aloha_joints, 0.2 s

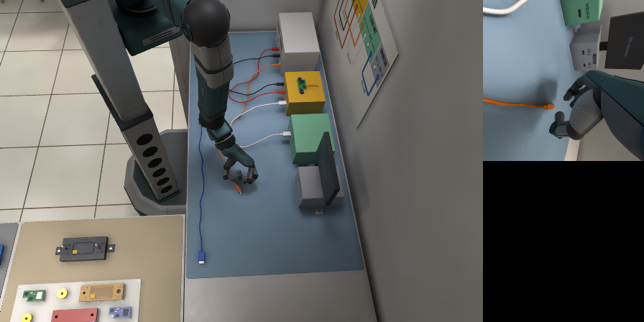R joints 85 74 114 -59 -56, 81 -480 35, -47 -44 -77, 73 -69 -5, 16, tips 17 25 106, 17 69 108, 7 44 74. Torso joints 847. Base. Camera -171 -873 1076, 26 39 -88, 85 -53 1
[1.486, 1.300, 1.993, -1.029, -0.986, 0.17, 0.017, 0.025, 0.106, 0.017, 0.069, 0.108, 0.007, 0.044, 0.074, 0.847, 0.000, 0.000, 0.000]

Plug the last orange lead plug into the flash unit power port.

[1.522, 1.321, 1.965, -1.036, -1.222, 0.17, 0.017, 0.025, 0.106, 0.017, 0.069, 0.108, 0.007, 0.044, 0.074, 0.847, 0.000, 0.000, 0.000]
